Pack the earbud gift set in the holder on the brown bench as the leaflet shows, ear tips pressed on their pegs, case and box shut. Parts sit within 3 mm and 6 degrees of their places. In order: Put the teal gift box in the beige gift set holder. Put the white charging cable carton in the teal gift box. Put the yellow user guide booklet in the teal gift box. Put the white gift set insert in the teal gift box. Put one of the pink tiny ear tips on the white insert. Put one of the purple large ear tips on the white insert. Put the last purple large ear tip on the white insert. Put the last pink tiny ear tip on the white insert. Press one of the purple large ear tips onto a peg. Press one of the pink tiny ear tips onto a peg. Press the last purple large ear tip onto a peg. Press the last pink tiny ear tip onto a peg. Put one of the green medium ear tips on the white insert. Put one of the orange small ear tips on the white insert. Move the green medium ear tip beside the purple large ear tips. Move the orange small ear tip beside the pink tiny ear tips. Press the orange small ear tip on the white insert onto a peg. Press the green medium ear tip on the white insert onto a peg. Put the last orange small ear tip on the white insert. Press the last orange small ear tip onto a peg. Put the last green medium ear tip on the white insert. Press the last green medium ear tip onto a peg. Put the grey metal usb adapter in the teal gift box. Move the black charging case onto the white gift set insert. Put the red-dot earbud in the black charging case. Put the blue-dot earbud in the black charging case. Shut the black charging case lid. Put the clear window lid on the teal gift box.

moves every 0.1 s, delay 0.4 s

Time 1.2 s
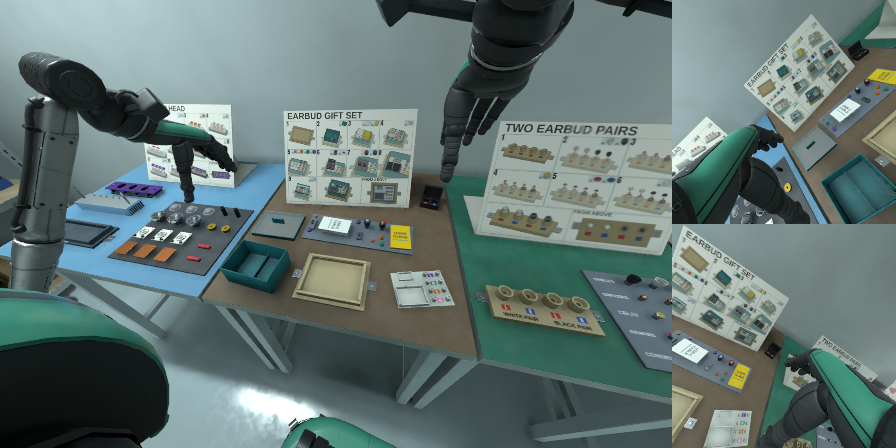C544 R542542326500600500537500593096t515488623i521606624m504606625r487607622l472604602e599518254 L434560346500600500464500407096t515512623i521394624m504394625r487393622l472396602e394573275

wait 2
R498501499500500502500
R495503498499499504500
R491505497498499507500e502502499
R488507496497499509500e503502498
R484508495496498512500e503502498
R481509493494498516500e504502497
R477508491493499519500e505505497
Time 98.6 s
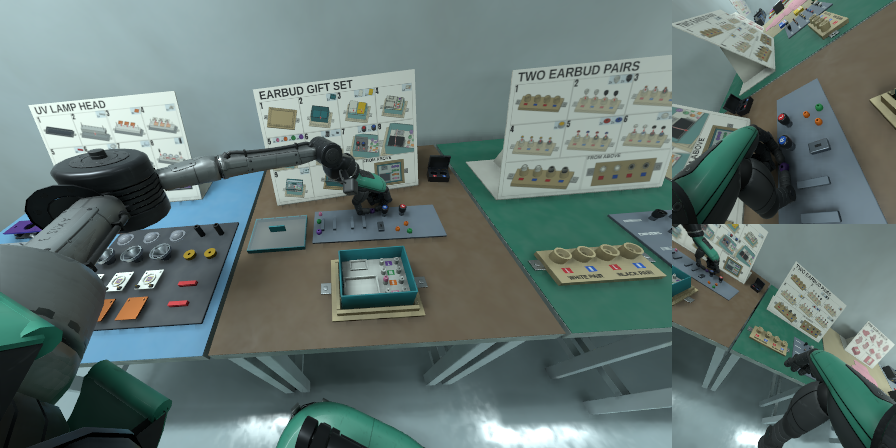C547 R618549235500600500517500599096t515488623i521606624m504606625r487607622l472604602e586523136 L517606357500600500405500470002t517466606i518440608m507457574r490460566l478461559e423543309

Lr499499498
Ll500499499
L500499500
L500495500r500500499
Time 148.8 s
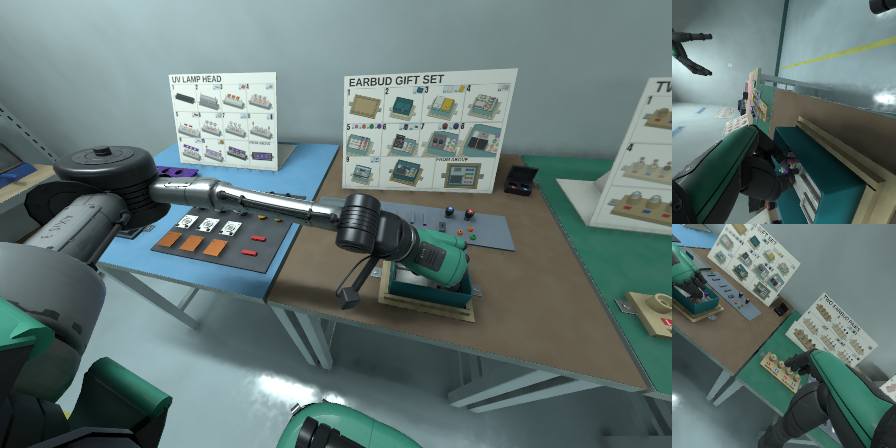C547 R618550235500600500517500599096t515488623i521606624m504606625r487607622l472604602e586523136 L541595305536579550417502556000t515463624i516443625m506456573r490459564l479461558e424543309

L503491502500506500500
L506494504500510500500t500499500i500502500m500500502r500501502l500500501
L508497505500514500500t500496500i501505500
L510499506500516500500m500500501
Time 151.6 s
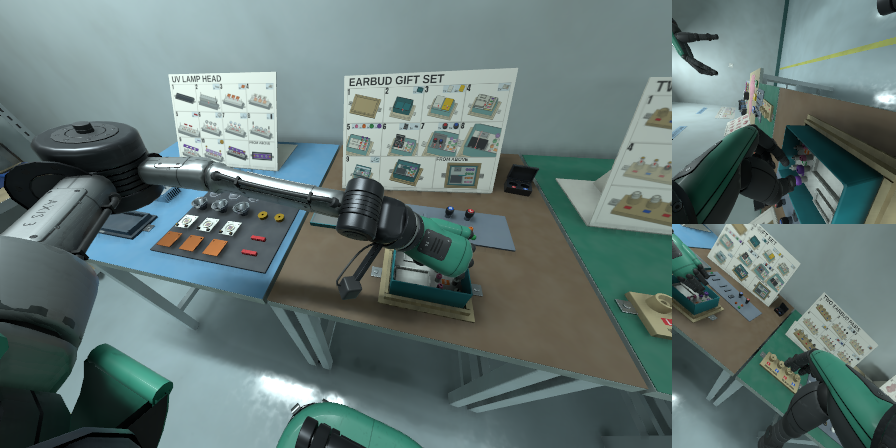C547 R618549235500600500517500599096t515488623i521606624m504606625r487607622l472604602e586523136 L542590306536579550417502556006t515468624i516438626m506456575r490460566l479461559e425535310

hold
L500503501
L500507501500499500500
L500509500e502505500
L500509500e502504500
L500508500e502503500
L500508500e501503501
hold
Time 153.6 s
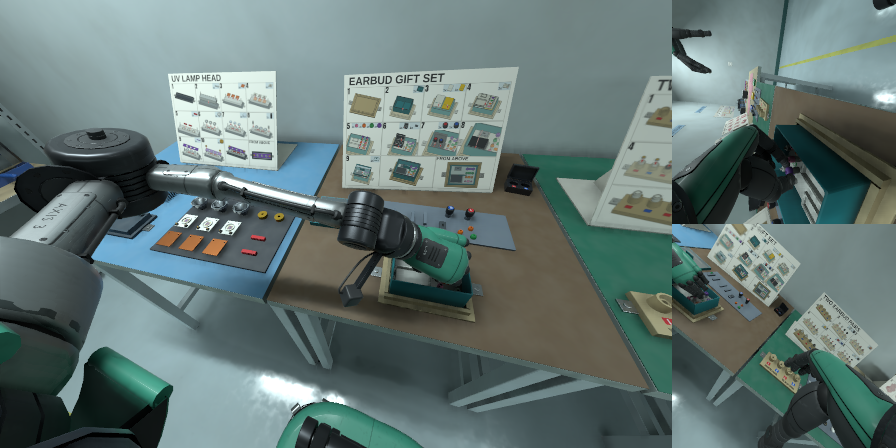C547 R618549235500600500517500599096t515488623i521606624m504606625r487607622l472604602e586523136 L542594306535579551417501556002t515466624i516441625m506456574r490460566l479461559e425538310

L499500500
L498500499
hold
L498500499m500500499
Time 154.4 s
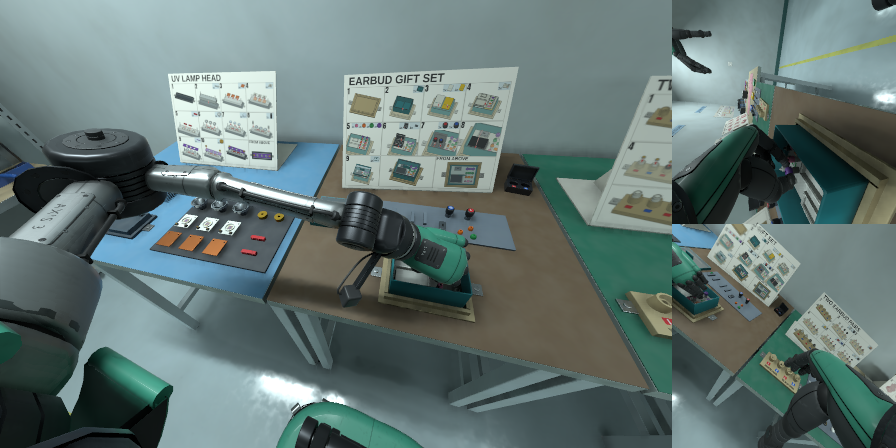C547 R618549235500600500517500599096t515488623i521606624m504606625r487607622l472604602e586523136 L542594306535579551417501556002t515466624i516441625m506456573r490460564l479461558e425538310

L501490501500502500500
L503490501500506500500
L506494503500510500500
L509497505500514500500t499497501i500503501m500500502r500500502l500500501
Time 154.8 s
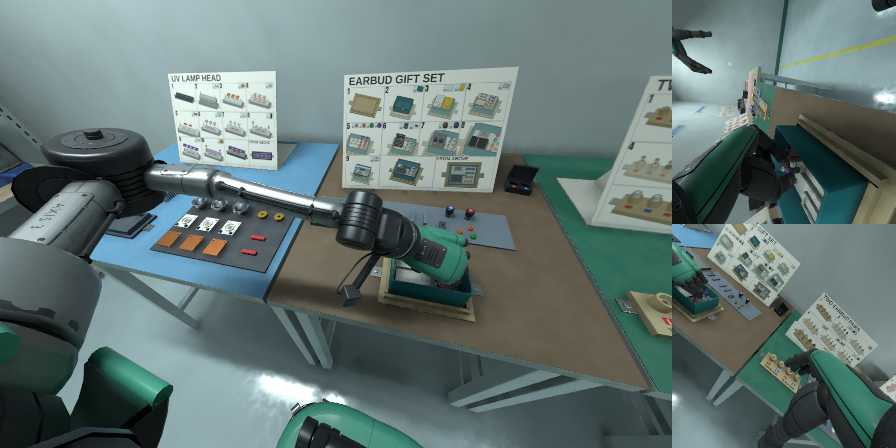C547 R618549235500600500517500599096t515488623i521606624m504606625r487607622l472604602e586523136 L542594306535579551417501556001t515465624i516442625m506456572r490460564l479461558e425537310

L510499507500516500500
L511499508500516500500t500496500i501505500
L510499506500515500500t501495499i501505499
L508499504500513499500t500497499r500500499
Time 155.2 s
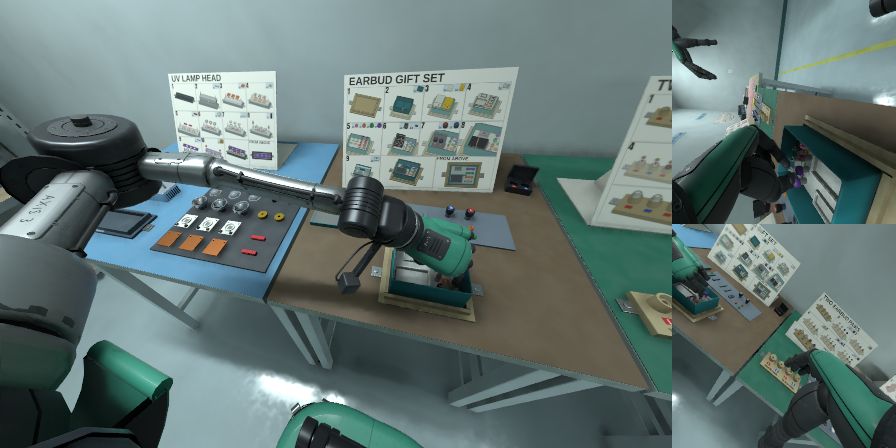C547 R618549235500600500517500599096t515488623i521606624m504606625r487607622l472604602e586523136 L544590307540579547423501564000t515464624i516442625m506456572r490460564l479461558e427531310

Lm500500499l500500499
hold
Lt500499500m500500499r500500499
hold
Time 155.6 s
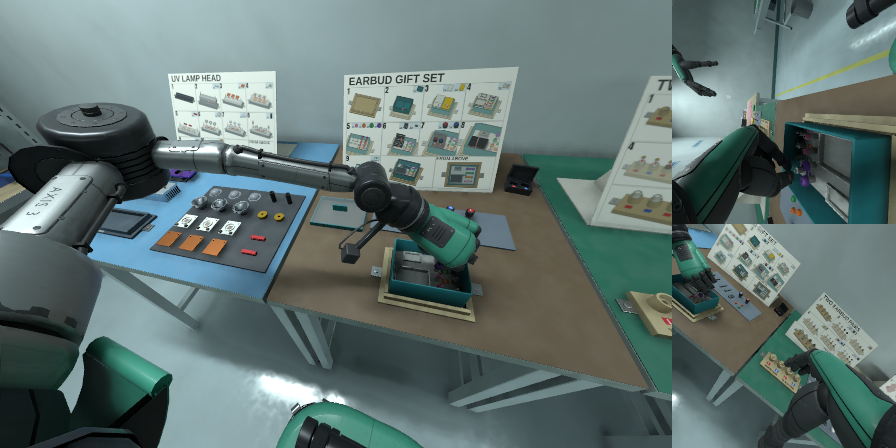C547 R618549235500600500517500599096t515488623i521606624m504606625r487607622l472604602e586523136 L548590309548579538437501578000t515460624i517447626m506456574r490460566l479461559e430532311

L499500499500498500500t500501500i499499500
L497499499500496500500t500505500i499494500m500500501r500500501l500500501
L495499497500493500500t500508500i499491500
L493499497500490500500
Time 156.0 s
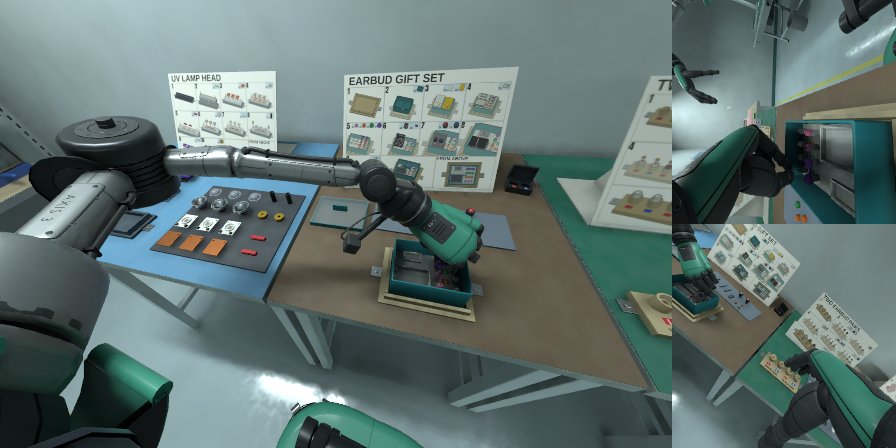C547 R618549235500600500517500599096t515488623i521606624m504606625r487607622l472604602e586523136 L549590309551578535442501581000t515460624i517447626m506456573r490460565l478461558e431535311

L492499495500487501500
L491499494500486501500
L491499494499487500500
L492499496499489500500
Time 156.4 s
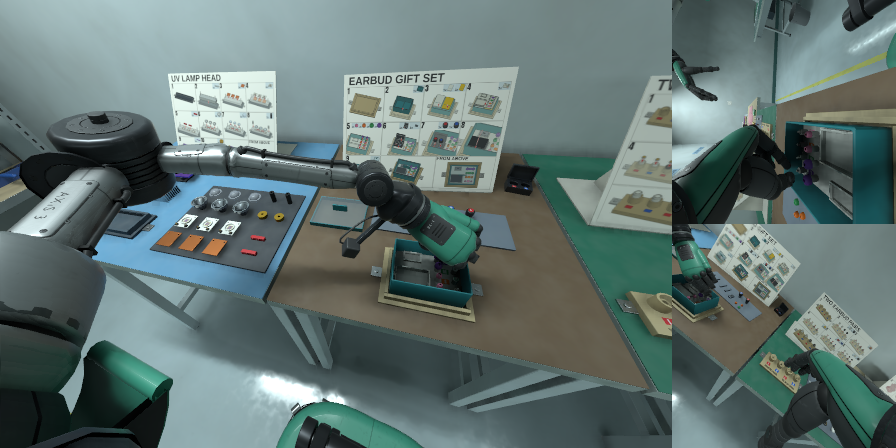C547 R618549235500600500517500599096t515488623i521606624m504606625r487607622l472604602e586523136 L547590309548578539436502577002t515466625i516441625m506456574r490460566l478461559e429531311

L495499497500491500500
L497499498500494500500e498503500
hold
L499499500500499500500
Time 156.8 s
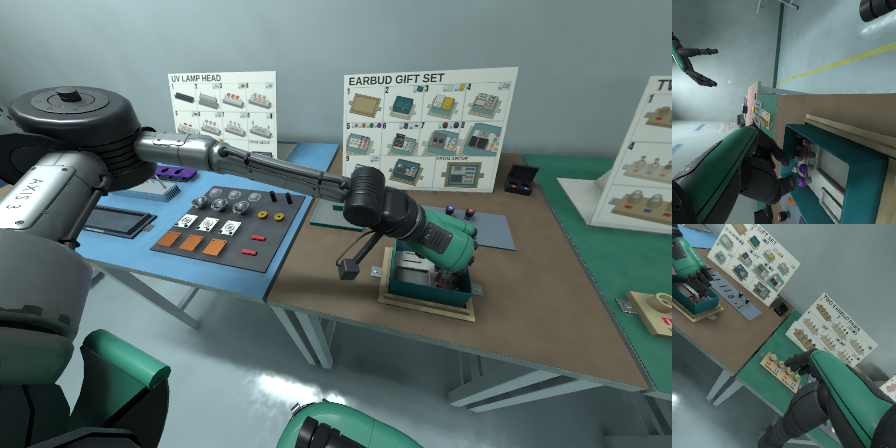C547 R618549235500600500517500599096t515488623i521606624m504606625r487607622l472604602e586523136 L543589307540579547423502564006t515468625i516438626m506456574r490460566l478461559e426528310

L500499500
hold
L500500500
hold
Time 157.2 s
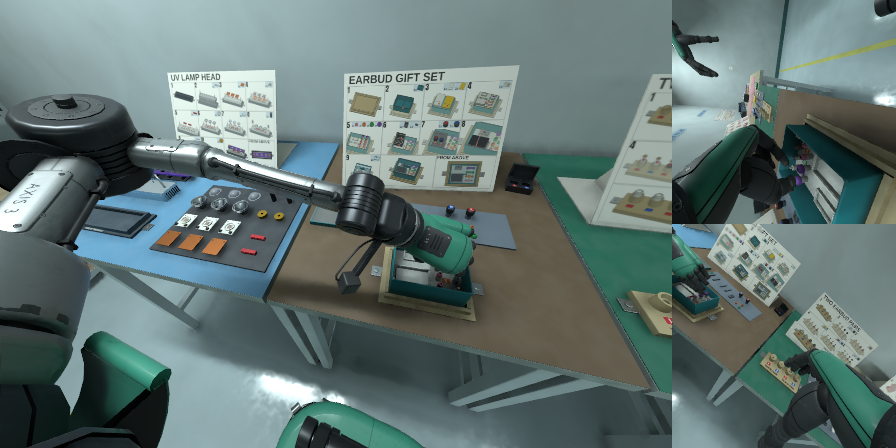C547 R618549235500600500516500599096t515488623i521606624m504606625r487607622l472604602e586523136 L542589306537579549419502558006t515468625i516438626m506456574r490460566l478461559e426528310

hold
L500503499500499500500
L500506499500497500500
L500509499
L499509499
L499509499500499500500
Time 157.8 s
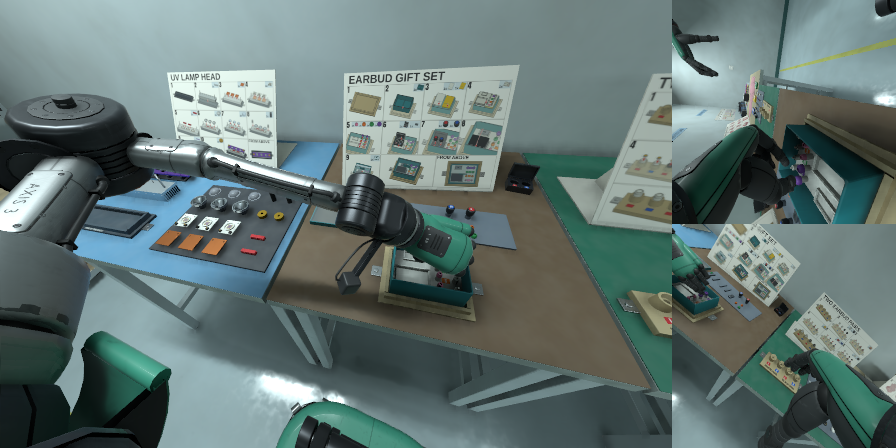C547 R618549235500600500517500599096t515488623i521606624m504606625r487607622l472604602e586523136 L542589306537579549418502558006t515468625i516438626m506456574r490460566l478461559e426528310

L500508500
L500505500
L500502500
hold
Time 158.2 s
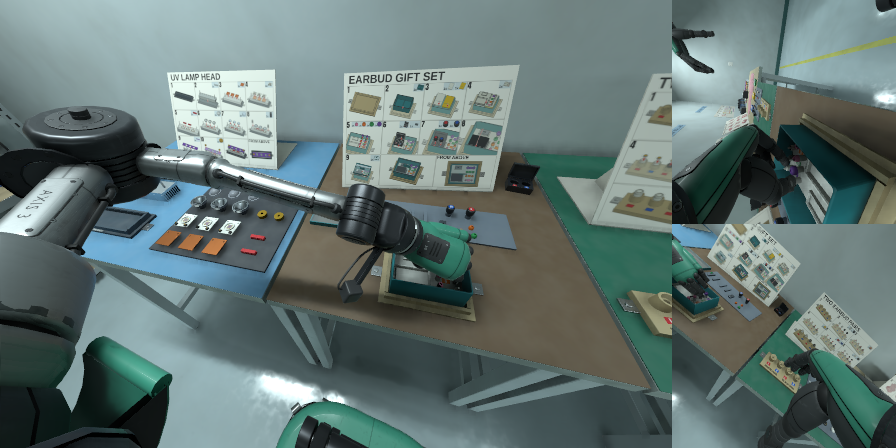C547 R618549235500600500517500599096t515488623i521606624m504606625r487607622l472604602e586523136 L542593306535579550417502555006t515468625i516438626m506456574r490460566l478461559e426532310

Lt500496500i500503500
Lt500494500i500505500
Lt500494500i500505500
Lt501497499i501503499
Lt501494498i501506498m500500498r500500498l501499498
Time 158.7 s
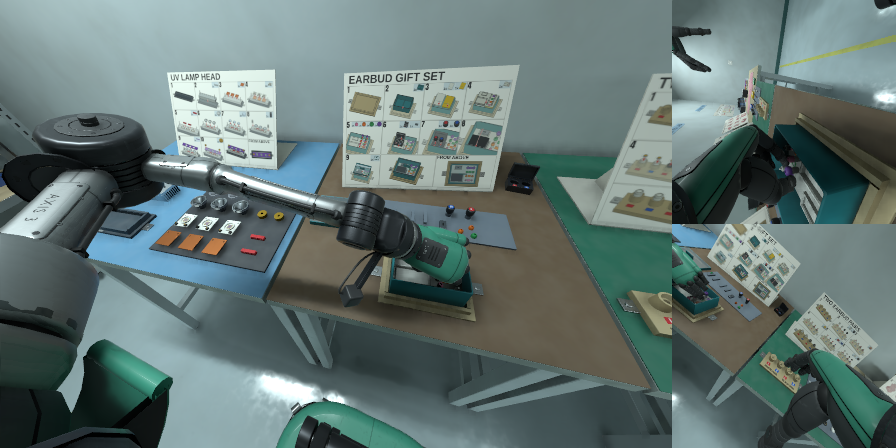C547 R618549235500600500517500599096t515488623i521606624m504606625r487607622l472604602e586523136 L542594306535579551417502555006t515468625i516439626m506456574r490460566l478461559e426534310

Lm500500497r500500497
Lt501492498i501507498m500500497l501500497
Lm500500497r500500497l500500498
hold
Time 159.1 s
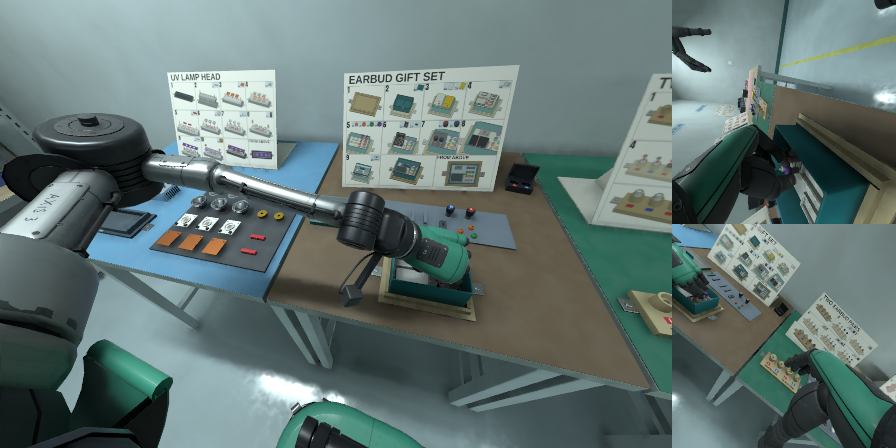C547 R618549235500600500517500599096t515488623i521606624m504606625r487607622l472604602e586523136 L542594306535579551417502555002t515465625i516441626m506456574r490460566l478461559e426534310

Lm500500497r500499497l500499498
hold
hold
L499500500
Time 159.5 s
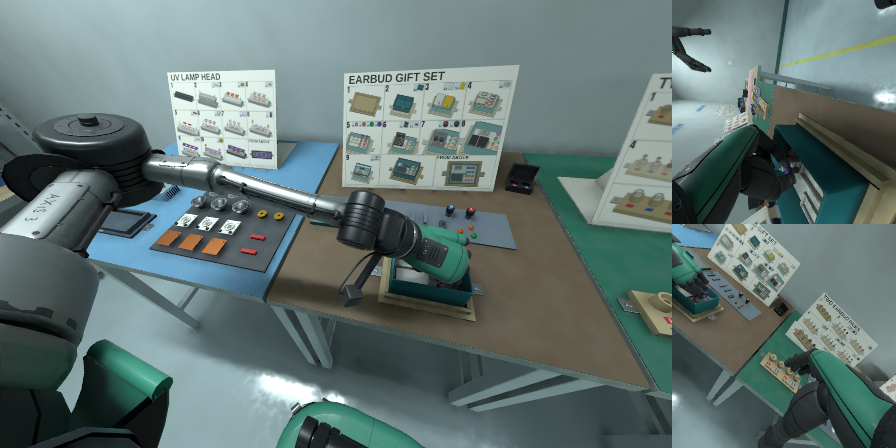C547 R618549235500600500517500599096t515488623i521606624m504606625r487607622l472604602e586523136 L542594306535579551417502555001t515465625i516441626m506456570r491460562l479460556e426534310

hold
L498500499m500500498r499499499l500500499
L498500499
hold
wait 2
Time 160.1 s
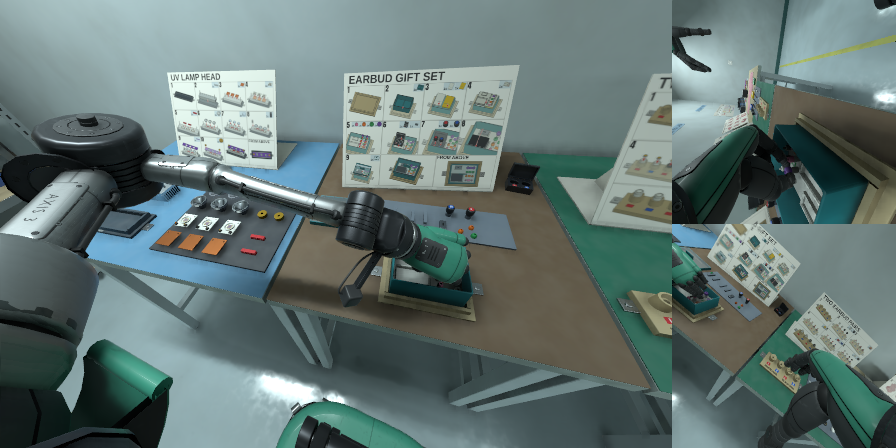C547 R618549235500600500517500599096t515488623i521606624m504606625r487607622l472604602e586523136 L542594306535579551417502555001t515464625i516441626m507456568r491459560l479460554e426534310

hold
hold
hold
hold
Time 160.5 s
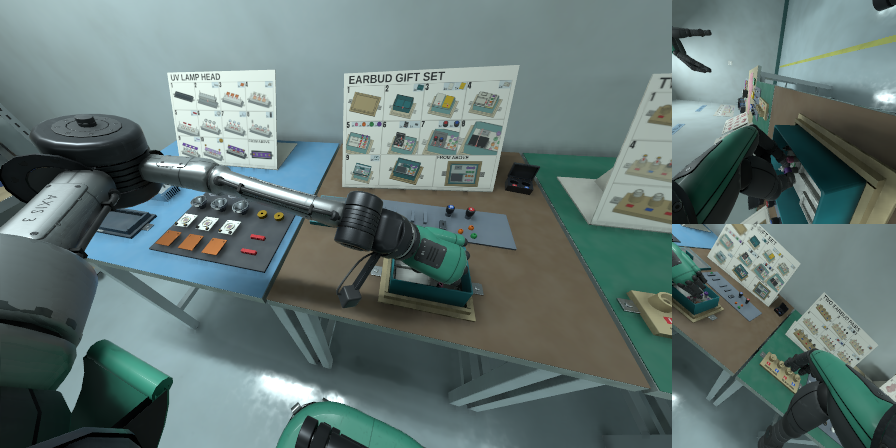C547 R618549235500600500517500599096t515488623i521606624m504606625r487607622l472604602e586523136 L541594306535579551417502555000t515463624i516442626m507456566r490458559l478460553e426534310

hold
hold
hold
L501500501t501496498i501506498m500500501
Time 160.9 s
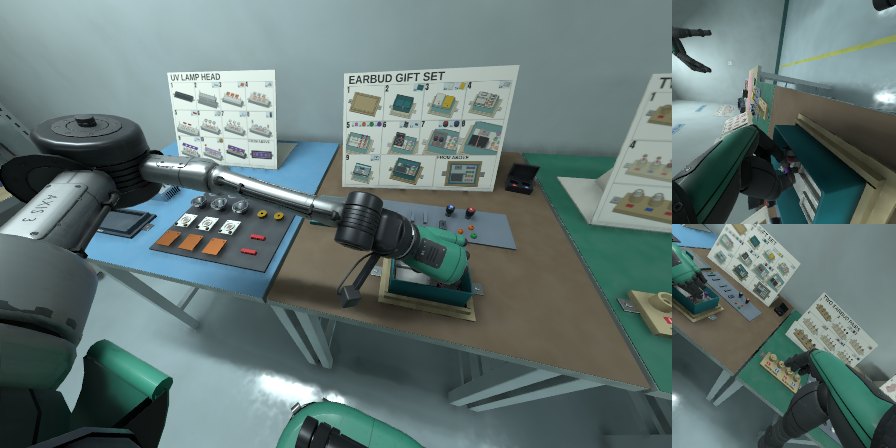C547 R618549235500600500517500599096t515488623i521606624m504606625r487607622l472604602e586523136 L541594306535579551417502555000t515463624i516442626m507456566r490458559l478460553e426534310

Lt501496499r500500501l501500501
L502500501t501497499i501505499
Li500504499m500500501
L501500501m500501502r500501501l500500501
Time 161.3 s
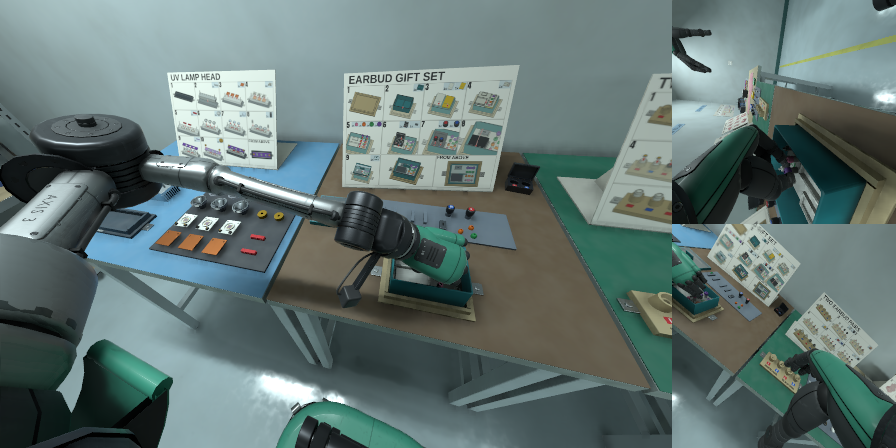C547 R618549235500600500517500599096t515488623i521606624m504606625r487607622l472604602e586523136 L541594306535579551417502555000t515463624i516441626m507456566r490458559l478460553e426534310

hold
L501499502r500500501
L501498501m500500501r500500501
L500498501l501501501
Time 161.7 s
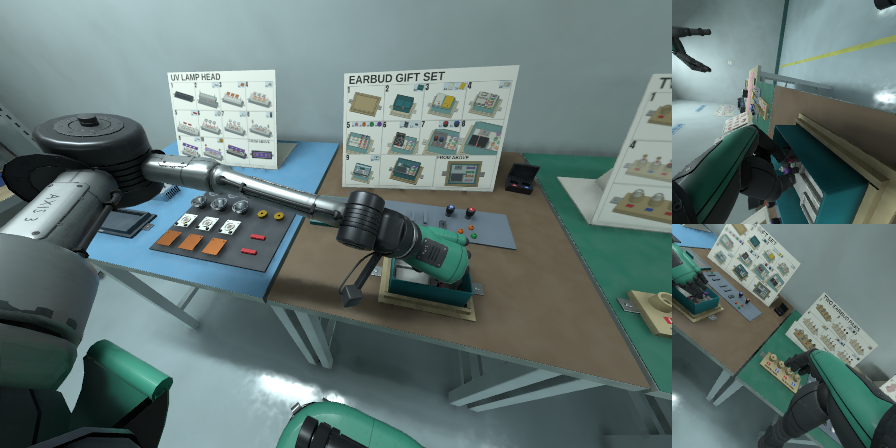C547 R618549235500600500517500599096t515488623i521606624m504606625r487607622l472604602e586523136 L542594306535579551417502555001t515465624i516442626m507456567r490458560l479460554e426534310

L499499500t500496499
L498500500r500500501
L498500500
Lt499497499
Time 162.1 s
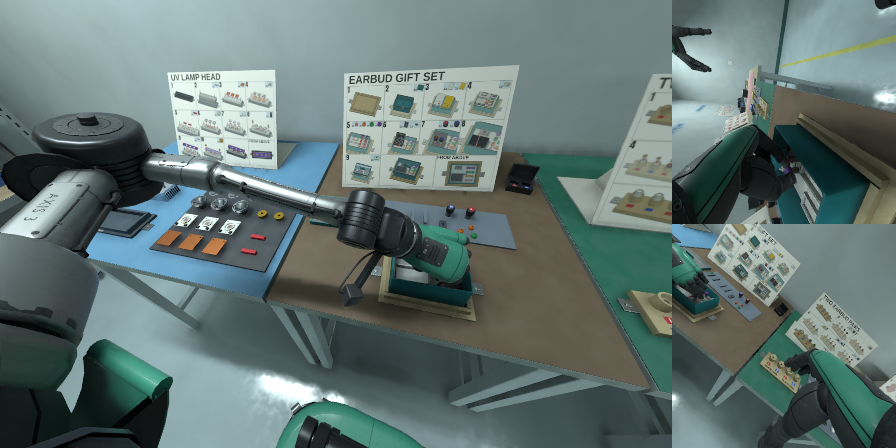C547 R618549235500600500517500599096t515488623i521606624m504606625r487607622l472604602e586523136 L542594306535579551417502555000t516465624i516442626m507457569r490459561l478460555e426533310

hold
hold
hold
hold
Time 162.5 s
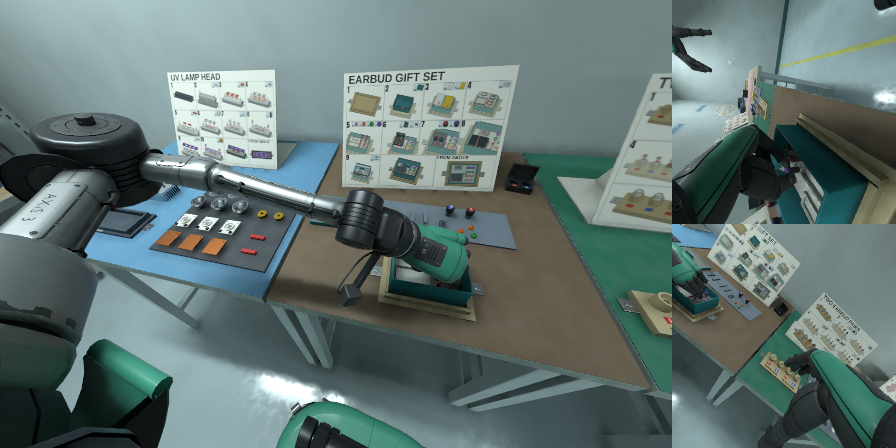C547 R618549235500600500517500599096t515488623i521606624m504606625r487607622l472604602e586523136 L542594306535579551417502555000t516464624i516441626m507457569r490459562l479461556e426533310

hold
hold
hold
hold
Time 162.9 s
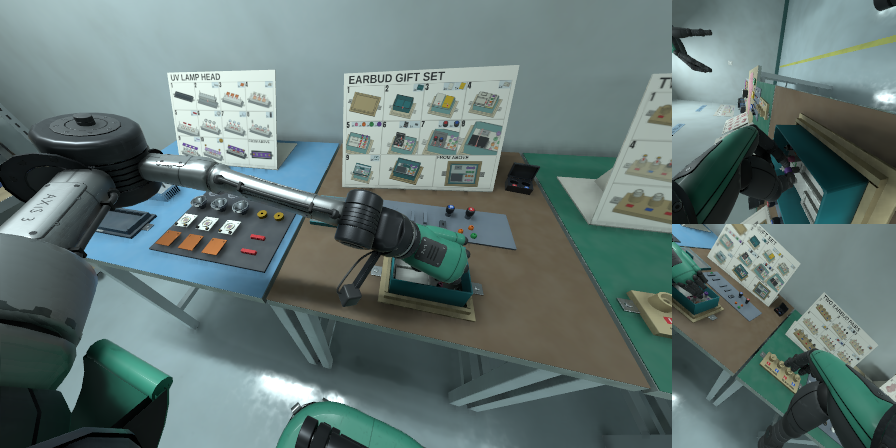C547 R618549235500600500517500599096t515488623i521606624m504606625r487607622l472604602e586523136 L541594306535579551417502555000t515464624i516441626m507457569r490459562l479461556e426533310

L500500500t500494499i501508498r500500499
L501501501t500494498i501509497m500500498r500499498l500499498
Lt500494498m500500497r500500497
L502501501t500495499i501506498m500500498r500500498l500500499
Lt500498500i500502500m500500501r500500501l500501501
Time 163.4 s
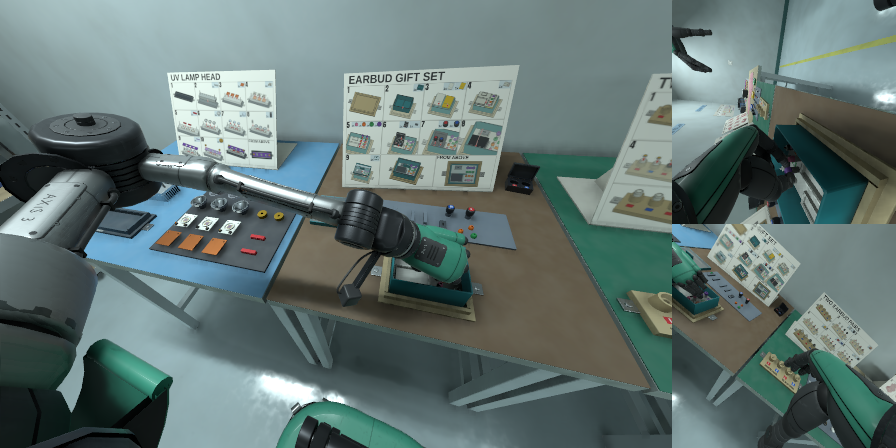C547 R618549235500600500517500599096t515488623i521606624m504606625r487607622l472604602e586523136 L541594306535579551417502555000t515464624i516441626m507457569r490459562l479461556e426533310

L501501502t500500501i500499500m500500502r500500502
Lt500501500i500498500
Li500498500
Lt500502499i500498500
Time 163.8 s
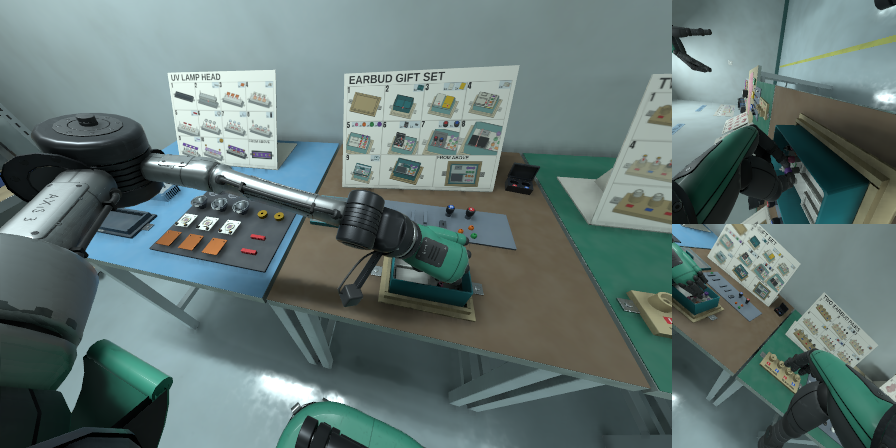C547 R618549235500600500517500599096t515488623i521606624m504606625r487607622l472604602e586523136 L542594306535579551417502555000t515464625i516442626m507456567r490459560l478460555e426534310

Lt500504499i499496499m500500501r500500501l501500501
L500500499t500504499m500500502r500500502l501500502
Lt500503500i499498500m500501503
Lt500501500m499501503r500500502l500500502
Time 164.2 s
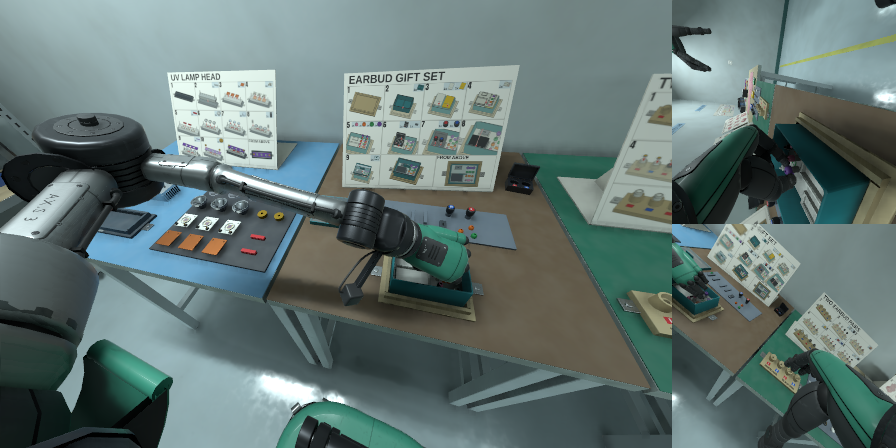C547 R618549235500600500517500599096t515488623i521606624m504606625r487607622l472604602e586523136 L542594307535579551416502555004t515466625i516439626m507456569r490459561l478461556e426533310

Lm499500502r500500502l500500502
L500500500499500498500i500501500m500499502
L500500501497500496500r500501501l500500501
L499501502496500495500r500501501
L499502502497500495500
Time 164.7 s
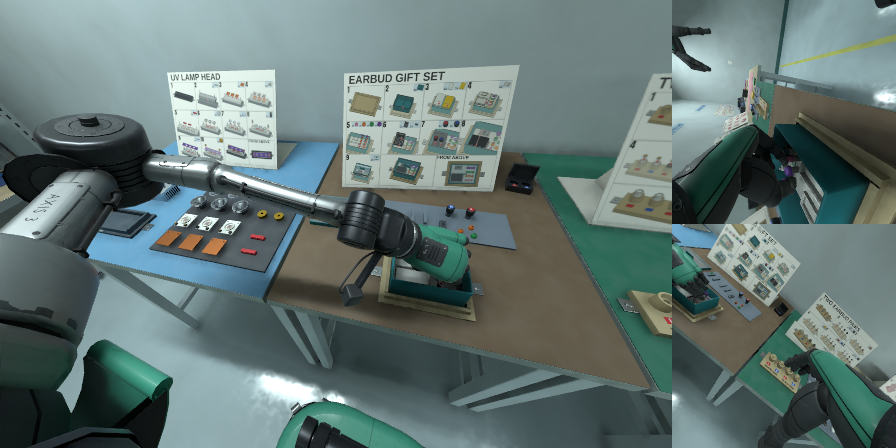C547 R618549235500600500517500599096t515488623i521606624m504606625r487607622l472604602e586523136 L542594306535579551417502555009t515470624i515436626m507457572r490459564l479461558e426534310

L500505500
L500506500
L500504500
L500502500
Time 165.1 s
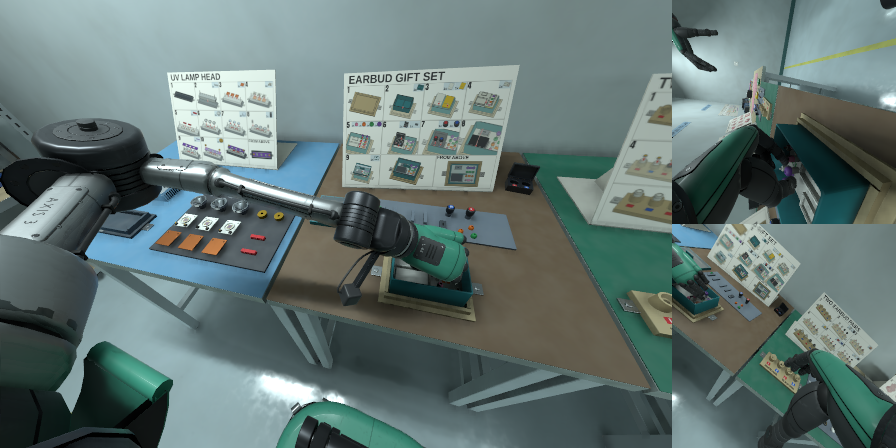C547 R618549235500600500517500599096t515488623i521606624m504606625r487607622l472604602e586523136 L542595307539579548417508555008t515470624i515437626m507456574r490460566l479461559e424536309

hold
Lt500498501i500503500
Lt501496500i501506500
Lt501495500
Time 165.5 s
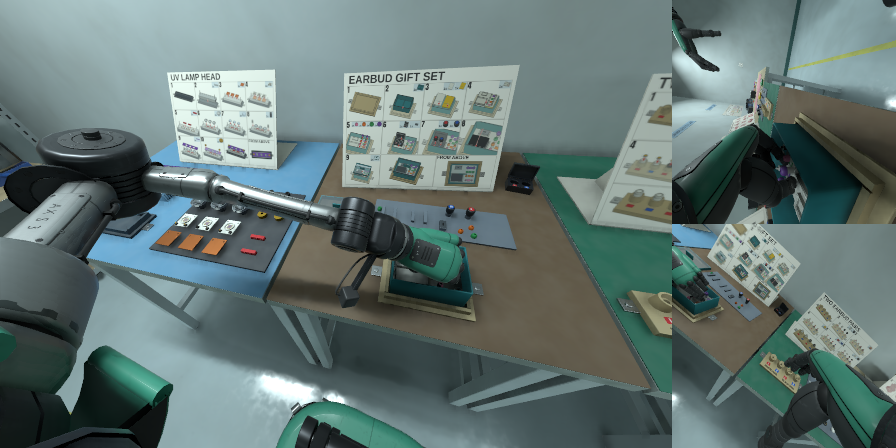C547 R618549235500600500517500599096t515488623i521606624m504606625r487607622l472604602e586523136 L542596307540578547417510555008t515470624i515437626m507456574r490460566l479461559e424537309

Lt501494500i501506500
Li501506500
Lt501495500i500501500
Lt501497499i500505498
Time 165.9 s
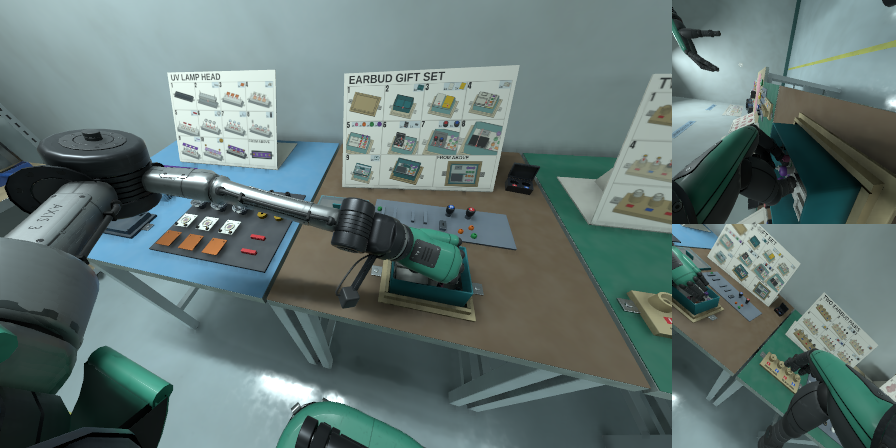C547 R618549235500600500517500599096t515488623i521606624m504606625r487607622l472604602e586523136 L542597307540578547417510555006t514469625i515439626m507456574r490460566l479461559e424538309

Lt501493497i501509496m500500498r500499498l500500498
Lm500500497r500500497l501500497
Lt501494498i501509497m500500497
Lt501496499i501506499m500500497r500500497l501499498
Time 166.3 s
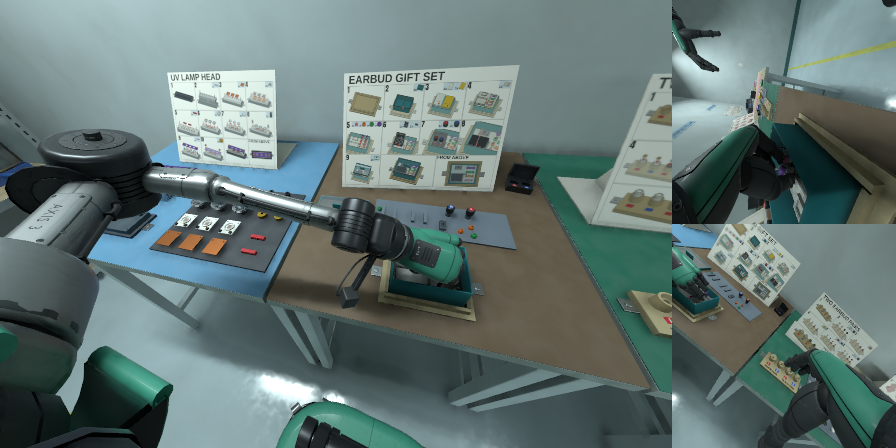C547 R618549235500600500517500599096t515488623i521606624m504606625r487607622l472604602e586523136 L542597307540578547417510555000t514464625i516443626m507456574r490460566l479461559e424538309

Lm500500497l500499498
Lm500500497
Lt501495499r499499499
L499500500
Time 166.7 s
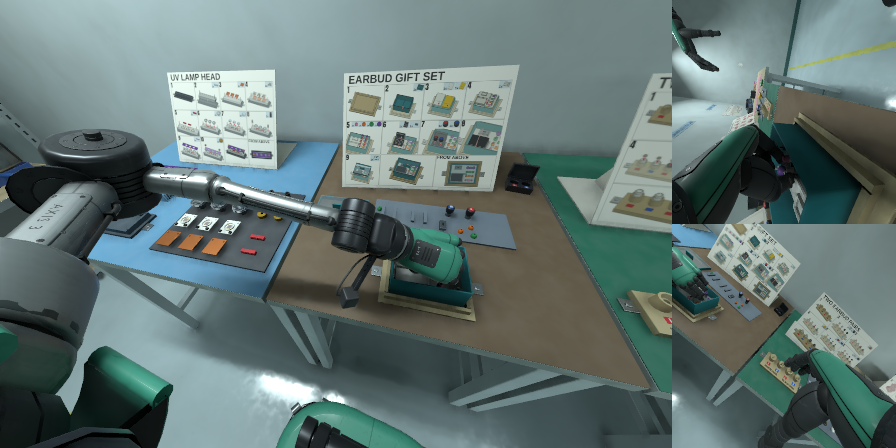C547 R618549235500600500517500599096t515488623i521606624m504606625r487607622l472604602e586523136 L542597307540578547417510555000t514464624i516444626m507456571r491460563l479461557e424538309

L498500500
L498500499
L498500499
L497500499
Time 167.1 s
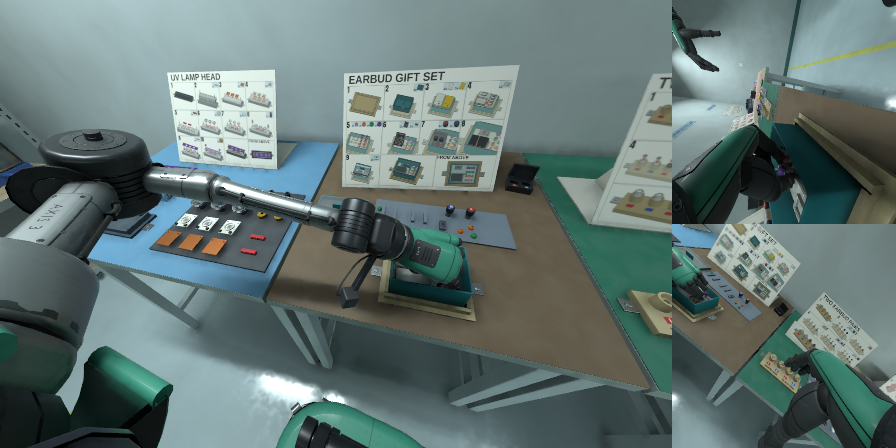C547 R618549235500600500517500599096t515488623i521606624m504606625r487607622l472604602e586523136 L542597307540578547417510555000t514464624i516444626m507456568r490459561l479460555e424538309

L497500499i501508497
Lt501495499i501509497r500500499
Li502510497m500500499l500500499
Lt501495499i502510497m500500498r500499498l500499498
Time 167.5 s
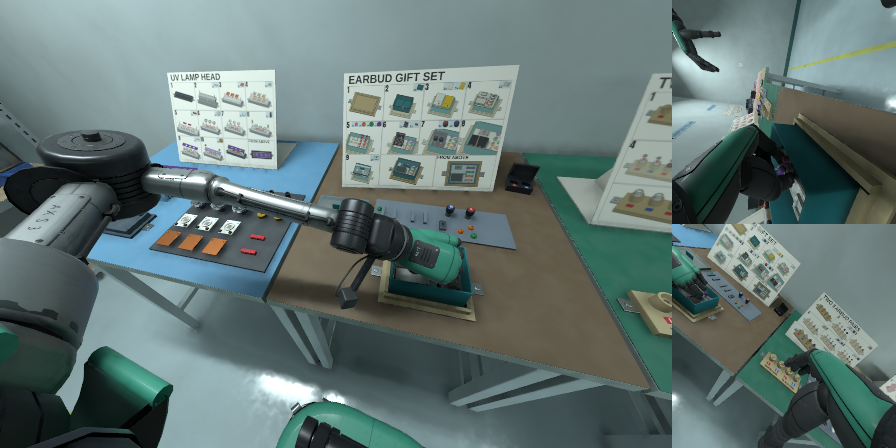C547 R618549235500600500517500599096t515488623i521606624m504606625r487607622l472604602e586523136 L542597306541578547417510555000t514463624i516443626m507456568r490459561l479460555e423538309

L500500501t501495498
Lm500500498r500499498
hold
L499500500
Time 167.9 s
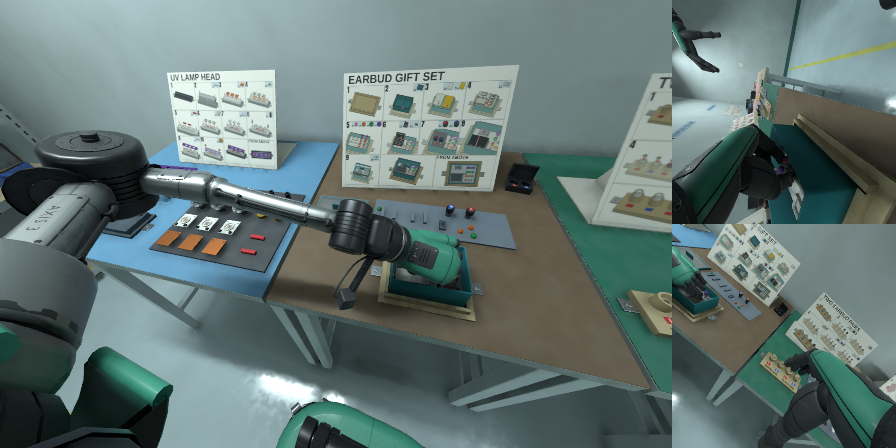C547 R618549235500600500517500599096t515488623i521606624m504606625r487607622l472604602e585523136 L541597306541578547417510555000t514462624i516443626m507456567r490459560l479460555e423538309

hold
hold
Lt501496499i501508497
Lt500499500i500503499
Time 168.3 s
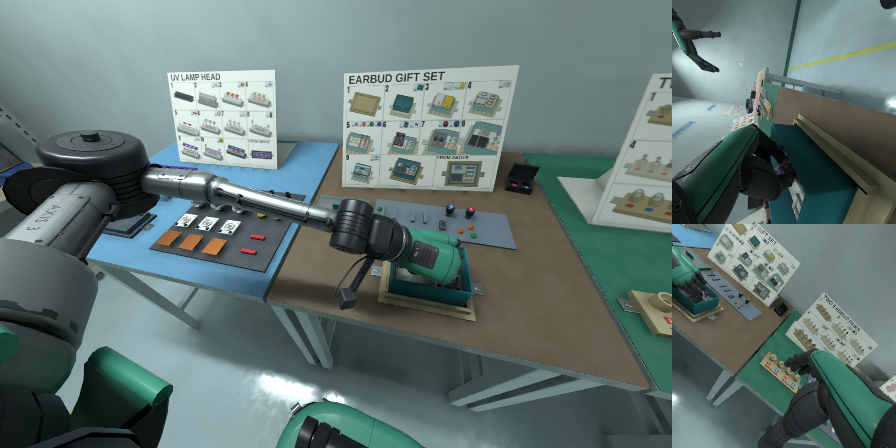C547 R618549235500600500517500599096t515488623i521606624m504606625r487607622l472604602e586523136 L542597306540578547417510555000t515462624i516443626m507456565r490458558l478459553e423538309

Lt500501500i500499500
Lt500501500i500499500
Lt500502500i500498500
Lt500503500i500498500
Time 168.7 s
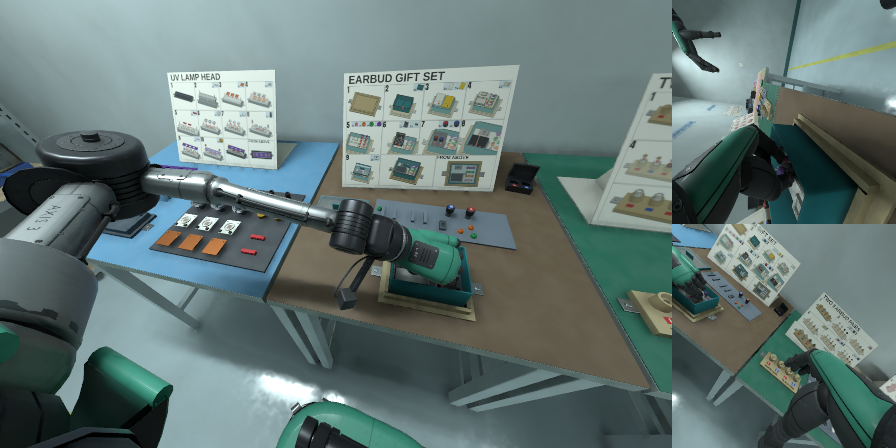C547 R618549235500600500517500599096t515488623i521606624m504606625r487607622l472604602e586523136 L542597306540578547417510555000t515463624i516443626m507456565r490458558l478459553e423538309

hold
Lt501503500
hold
L501500501
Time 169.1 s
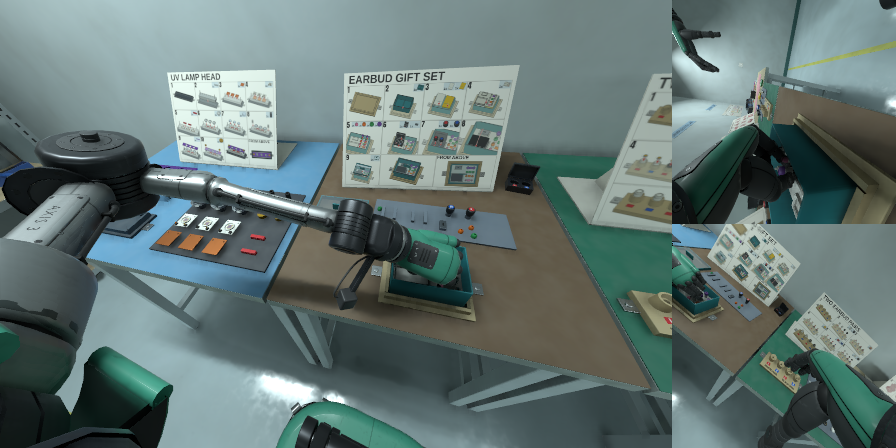C547 R618549235500600500517500599096t515488623i521606624m504606625r487607622l472604602e586523136 L541597306540578547417510555000t514464624i516441626m507456565r490458558l478459553e423538309

Lt501504500i500497499m500500501
Lt501506500i499496499m500501504r500501504l500500502
Lt501507501m500501505l500500503
L500500500t501506501i499499500m499500504l501502505
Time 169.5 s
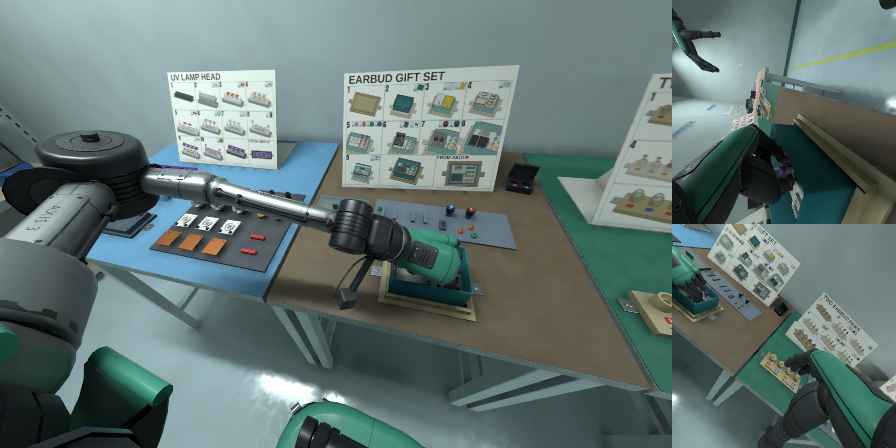C547 R618549235500600500517500599096t515488623i521606624m504606625r487607622l472604602e586523136 L541597306540578547417510555004t514466624i516439626m507456565r490458558l478459553e423538309

L500499500t502505501m499499504r500500502l501502503
L500496500t502504501r500500502l500500502
L500493500r500500502l500500502
L500491500t500499501m500500502r500500502
